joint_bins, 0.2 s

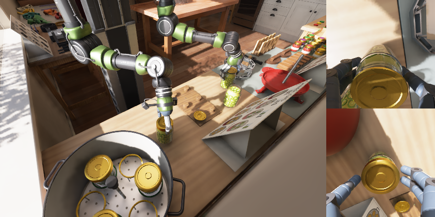R joints -25 -2 98 -31 -72 -127, 477 -92 133, -2 -1 -100, -91 42 1, 77, tips 0 -48 145, 12 47 146, -12 46 146. L joints 32 -3 90 -27 -57 -135, 415 478 82, 0 0 -100, 37 93 0, 70, tips 0 43 145, 12 -44 147, -12 -45 147. Torso joints 792. Base. Camera 787 -332 641, -54 41 -73, 62 79 -2

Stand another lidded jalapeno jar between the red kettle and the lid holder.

139 122 134 172 156 51 158 128 128 128 128 128 128 128 128 128 128 128 128 128 128 128 112 128 128 128 128 128 128 128 128 128 128 128 128 128
